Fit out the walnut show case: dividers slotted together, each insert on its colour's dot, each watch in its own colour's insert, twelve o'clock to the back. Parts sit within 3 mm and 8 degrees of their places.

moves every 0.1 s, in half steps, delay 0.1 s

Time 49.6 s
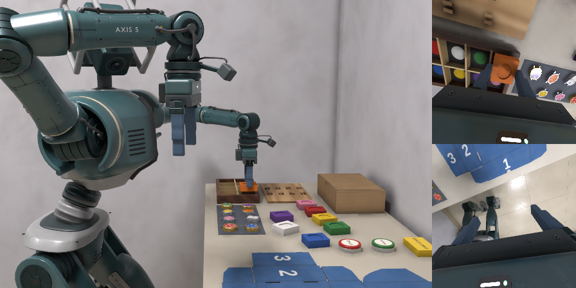C510 R485540458500600499488499401110e416492428 L528601627500600500502500400050e471542674

hold
hold
hold
hold
L502510498
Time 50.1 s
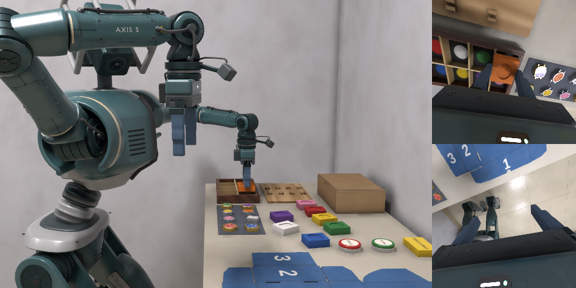C510 R485540458500600499488499401110e416492428 L527602628500600500502500400050e469542674

L504518499500500502500
L502524500
L500524500
L500520500
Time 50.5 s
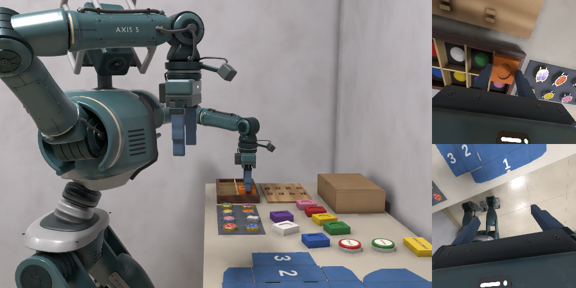C510 R485540458500600499488499401110e416492428 L527607628499600500502500400050e470543674

L500512500
hold
hold
L500500500500500500510
